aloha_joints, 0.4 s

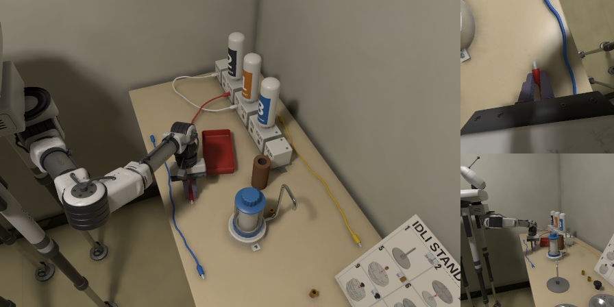R joints 78 100 -101 123 80 -94 146, 607 -208 18, -8 -37 -93, -98 20 0, 13. Torso joints 626. Base. Camera 487 -820 968, 25 59 -77, 93 -37 2
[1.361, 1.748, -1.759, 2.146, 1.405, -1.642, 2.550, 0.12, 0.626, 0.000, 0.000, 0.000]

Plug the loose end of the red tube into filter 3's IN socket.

[1.314, 1.807, -1.675, 2.139, 1.436, -1.628, 2.340, 0.00, 0.627, 0.000, 0.000, 0.000]
